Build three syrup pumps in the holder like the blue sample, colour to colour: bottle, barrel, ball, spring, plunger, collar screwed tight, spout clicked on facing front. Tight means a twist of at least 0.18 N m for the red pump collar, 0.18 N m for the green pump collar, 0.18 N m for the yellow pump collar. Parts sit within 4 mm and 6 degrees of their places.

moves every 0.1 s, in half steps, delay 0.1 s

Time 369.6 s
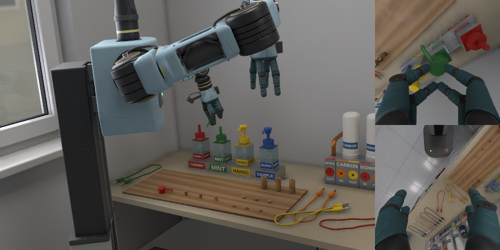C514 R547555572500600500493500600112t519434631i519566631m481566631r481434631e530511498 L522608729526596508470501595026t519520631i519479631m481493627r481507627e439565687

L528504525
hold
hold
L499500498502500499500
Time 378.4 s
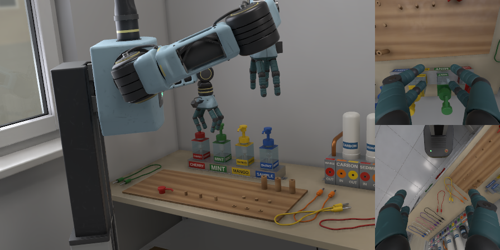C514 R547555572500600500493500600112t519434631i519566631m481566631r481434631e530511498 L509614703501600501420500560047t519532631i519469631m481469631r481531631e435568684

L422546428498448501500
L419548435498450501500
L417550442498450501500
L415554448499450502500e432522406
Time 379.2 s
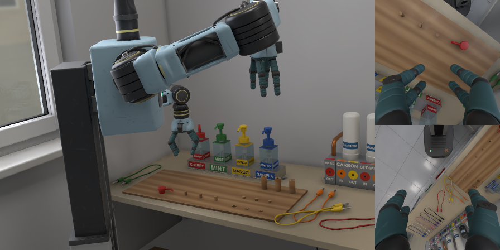C514 R547555572500600500493500600112t519434631i519566631m481566631r481434631e530511498 L484631684500600500400500507047t519532631i519469631m481469631r481531631e412576657

L409562476500450500500e475518370
L408566480500450500500e493526366
L411568483501450502500e500516383
L425566487501454502500
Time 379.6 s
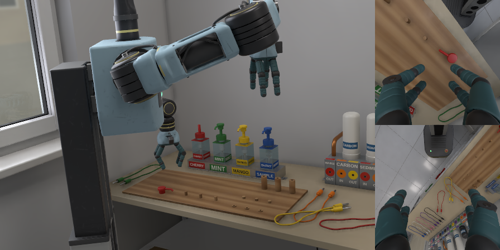C514 R547555572500600500493500600112t519434631i519566631m481566631r481434631e530511498 L469641680501600500402501479047t519532631i519469631m481469631r481531631e406578637

L443560490501462502500
L463544495500474500500
L480524498500486500500
hold
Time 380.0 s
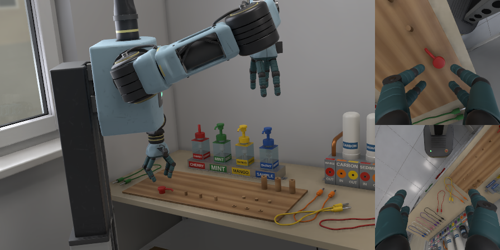C514 R547555572500600500493500600112t519434631i519566631m481566631r481434631e530511498 L459651678500600500409500458047t519532631i519469631m481469631r481531631e406579626

hold
hold
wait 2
L500500500
L501500502
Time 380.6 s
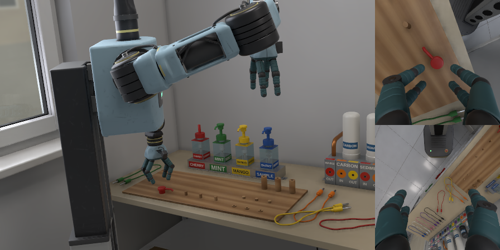C514 R547555572500600500493500600112t519434631i519566631m481566631r481434631e530511498 L458652678500600500411500455047t519532631i519469631m481469631r481531631e407579625

L501500502
hold
hold
hold
L498522499
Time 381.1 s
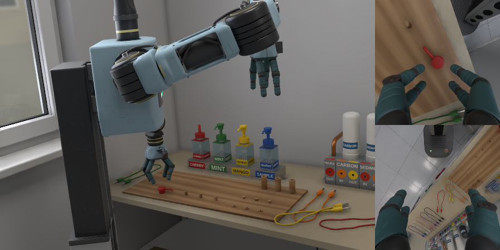C514 R547555572500600500493500600112t519434631i519566631m481566631r481434631e530511498 L458653679500600500410500455047t519532631i519469631m481469631r481531631e407580625

L496542501
L496552501
L498544499
L499528498
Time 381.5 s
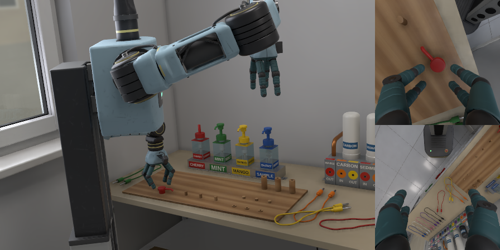C514 R547555572500600500493500600112t519434631i519566631m481566631r481434631e530511498 L458659679500600500411500455047t519532631i519469631m481469631r481531631e408581626

L498514499
hold
Lt500494500i500506500m500506500r500494500
Lt500487500i500512500m500512500r500488500
